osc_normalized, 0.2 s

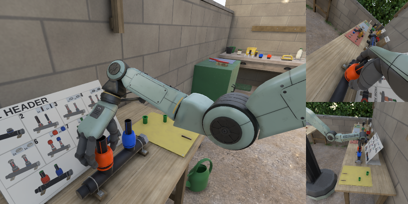R 661 195 110, 0 0 -100, -19 98 0, 61, tips 19 16 149, 31 96 150, 8 96 150, -13 48 79. Base. Camera 287 359 475, 63 -65 -43, -71 -70 2

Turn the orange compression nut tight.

[-0.004, -0.003, -0.002, 0.002, -0.008, 0.398, -0.06, 0.000, 0.000, 0.000, 0.000, 0.000, 0.000, 0.000, 0.000, 0.000, 0.000, 0.000, 0.000, 0.000, 0.000, 0.000]
